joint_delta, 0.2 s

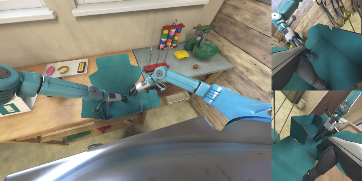R joints 36 39 -52 93 78 -58 -58, 425 -141 43, 10 4 -99, 5 100 4, 96, tips 16 -12 123, 21 102 126, 5 106 125. L joints 90 15 -140 90 155 -2 -82, 402 29 15, 11 -2 -99, -1 100 -2, 96, tips 15 10 123, 20 -100 125, 5 -106 125. Torso joints 415. Base. Head -15 57. Camera 101 -19 609, 52 -14 -84, -27 -96 0

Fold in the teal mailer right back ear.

R514475491475482498506500t500500500i501505498m500502500 L490489489484500498501487t500497501i502510502m499500501
